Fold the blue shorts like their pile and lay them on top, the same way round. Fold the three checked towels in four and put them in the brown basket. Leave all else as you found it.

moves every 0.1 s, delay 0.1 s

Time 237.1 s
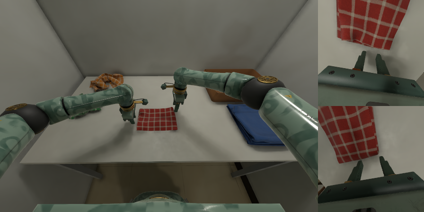C548 R525625358496600496498504600049e573550307 L462631338500600505502505400030e404565292 E500549

R493502502 L500491519499500499500
R493502502 L502497517498500499503
R494501503 L505499517498500499500
R495501503 L507499516498500499503
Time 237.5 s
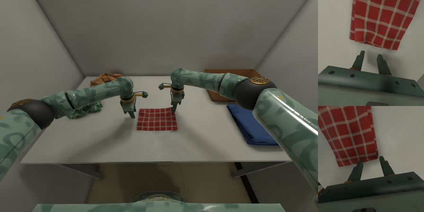C548 R522627359495600496498504600049e569551307 L462629346501600503502503400037e408563295 E500549

R495501502 L509499515498500499500
R496502502 L511499514498500499503
R496502502 L512500514498500499500
R496502502 L513500513498500498500
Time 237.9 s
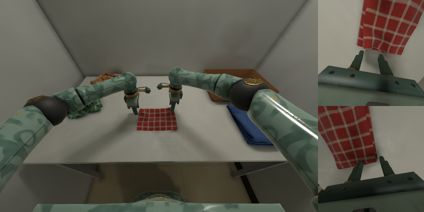C548 R520627360495600496498504600049e565553307 L466628353503600499502499400043e416563299 E500549

R497501501 L513499512
R497501501 L512499512499500499505
R497500502 L512499511
R497501502 L511499510499500499500
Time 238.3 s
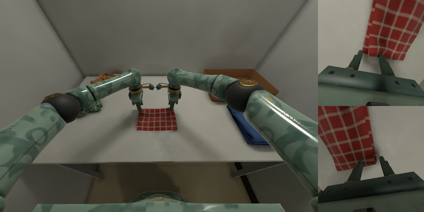C548 R519628361495600496498504600049e562553307 L471629358505600496502496400048e426563301 E500549

L507499506
L503499502
hold
hold
hold
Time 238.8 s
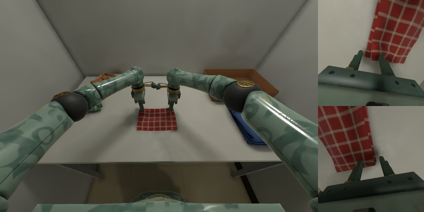C548 R518628362495600496498504600049e561554307 L473628361506600496502496400048e432562303 E500549

hold
R499505498 L499507498500500500503
R498511497 L499514497500500501507
R498515497500500501500 L499517497
R498514497 L499516497
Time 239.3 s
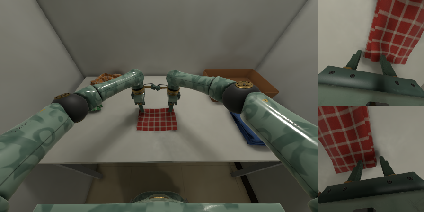C548 R518631361496600496498504600049e560555307 L473631360505600496502496400055e432564302 E500549

R499508498 L499510497
L500503499
hold
hold
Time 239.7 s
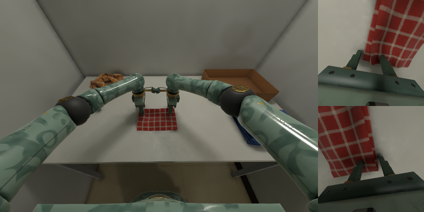C548 R517635361495600496498504600049e559558306 L473636359505600496502496400055e433566301 E500549

R500500499
R500501499 L500501499
R500502499 L500502499
R500502500 L500503499
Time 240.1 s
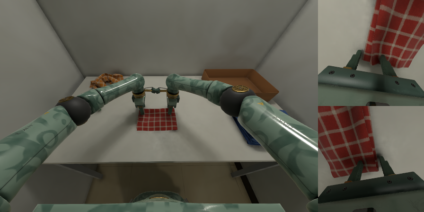C548 R517635360495600496498504600049e559558306 L473636359505600496502496400055e433566301 E500549

R500502500 L500502499
R499502499 L500502499
R499502499 L500503500
R500502499 L500503500
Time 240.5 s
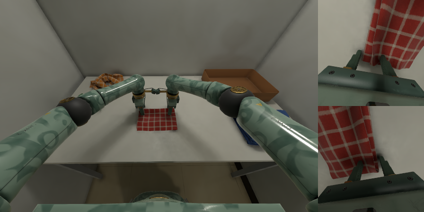C548 R517636360495600496498504600049e559559306 L473638359505600496502496400055e433567301 E500549

R500503500 L500503499
R500503500
R500503499500500500494 L501502500500500500494
R500503498 L501502499
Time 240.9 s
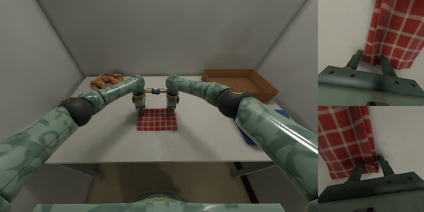C548 R517637361495600496498504600049e558559306 L473638360505600496502495400055e434567301 E500549

R500503497500500500490 L500502497501500500489
R500502497 L500502497
R500502497500500500495 L500503497500500500494
R500503497 L500503496
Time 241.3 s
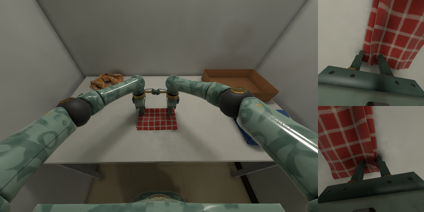C548 R517637360495600495498504600033e559559306 L473638359505600496502496400037e433567301 E500549

R501503497501500500494 L500502496500500499494
R501502497 L500502496
R501502497500500500495 L500503496500500500494
R500503497 L500503496
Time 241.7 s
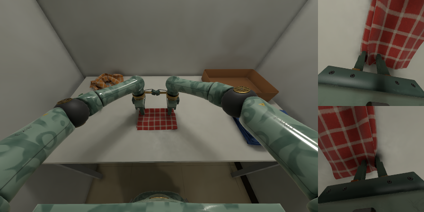C548 R517637359495600496498504600023e561559306 L473638357505600496502496400025e431567301 E500549

R500503497500499500494 L500503496500500500494
R500502496 L500502496
R501503496500500500493 L499502496500500500493
R501503496 L500503496
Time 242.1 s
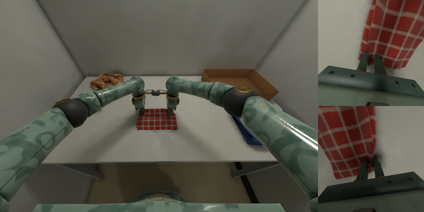C548 R517637358495600496497504600012e562559306 L473638356505600496502496400013e430568301 E500549

R501502496500500500496 L500503496500500500495
L500503496
R500503497 L500503495
R500503496 L499503495
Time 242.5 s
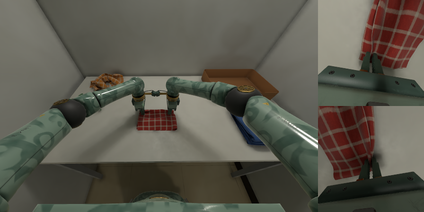C548 R517637357495600496498503600009e564558306 L473638355505600496502496400008e429568300 E500549

R500503496 L499503496
R501503497
L500503498
hold
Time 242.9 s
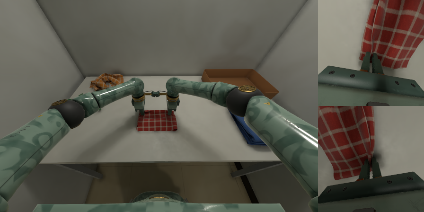C548 R517637356495600496498503600009e564558307 L473638354505600496502496400008e427568300 E500549

R501502499
hold
R501503499
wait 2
R501497493 L499496493500500500500
R501490487501500500500 L499489487501500500500
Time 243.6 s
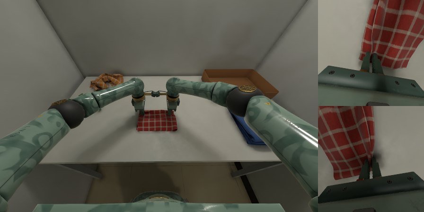C548 R517636355495600496498504600009e565558306 L473638354505600496502496400008e427568300 E500549

R501484483501500500495 L500482485502500500495
R500479482501500500500 L501478484502500500500
R501476481502500500500 L500475483502500500500
R501473480503500500500 L499473481502500500500
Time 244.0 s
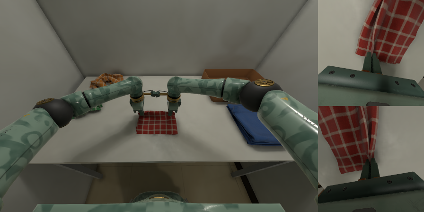C548 R517629349495600499498501600003e573553307 L473630347505600499502499400003e419566299 E500549

R501470480504500500500 L500470481504500500500
R501469481504500500500 L500469481505500500500
R500469482504500500500 L500469482504500500500
R500469484504500500500 L499470484504501500500
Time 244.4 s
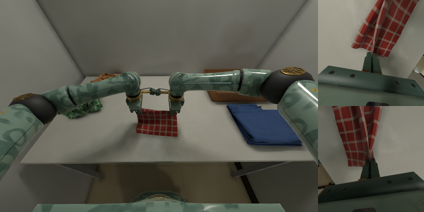C548 R517617340494600505498495600003e581544306 L473617340505600506503506400003e411560298 E500549

R500471487504500500500e509475497 L500471487504500500500
R501474489504500500500 L500474488503500500500
R500477490503500500500 L500477489503500500500
R500480492502500500500 L500481491503500500500
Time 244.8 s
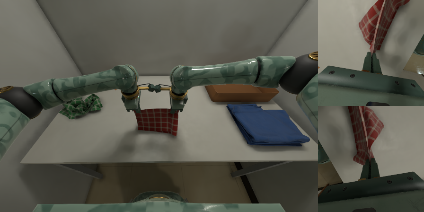C548 R518605335494599512498488599003e586534305 L473606334505599511502511401003e406553297 E500549

R500488496 L500488495
R500495498501500500500
R500499500
L500500500
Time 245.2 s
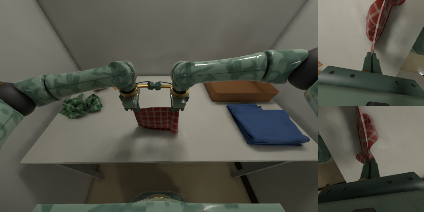C548 R517601333494599513498487599003e587530304 L474602332505599513502513401003e404549297 E500549

hold
hold
hold
hold
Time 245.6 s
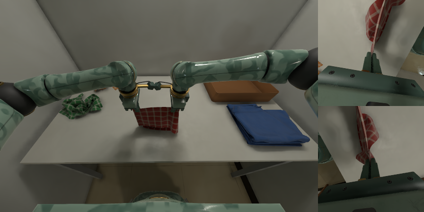C548 R517601334494599513498487599003e587530304 L474602332505599513502513401003e404549297 E500549

hold
hold
hold
hold
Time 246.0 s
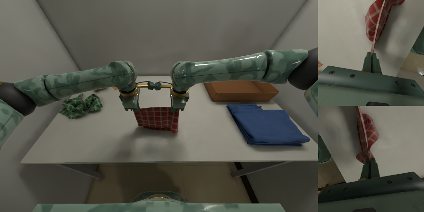C548 R517601334494599513498487599003e587530304 L473602332505599513502513401003e404549297 E500549

hold
hold
hold
hold
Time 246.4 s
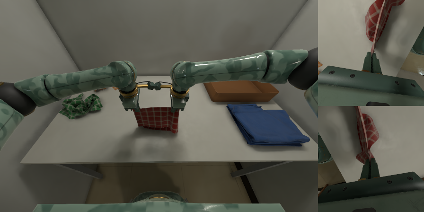C548 R517601334494599513498487599003e587530304 L473602332505599513502513401003e404549297 E500549

hold
hold
hold
hold
R500505503499500500500 L500505503
